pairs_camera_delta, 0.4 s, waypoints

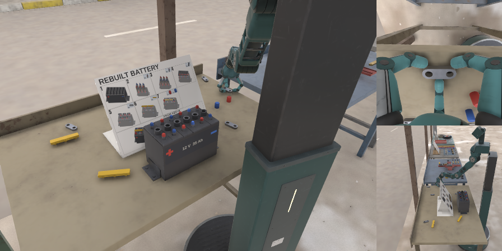R 217 -188 1434, -1 82 57, 13 57 -81, 46, tips 0 -31 136, 27 16 136, -28 16 136. Base. Camera 664, 1 -82 -57

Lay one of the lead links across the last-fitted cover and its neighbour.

position x=+0 y=+0 z=+0 grip=-14 thumb thumb_x=+0 thumb_y=+7 thumb_z=+0 index index_x=-7 index_y=-4 index_z=+0 middle middle_x=+7 middle_y=-4 middle_z=+0 | base forward=+0 left=+0 turn_left=+0.0
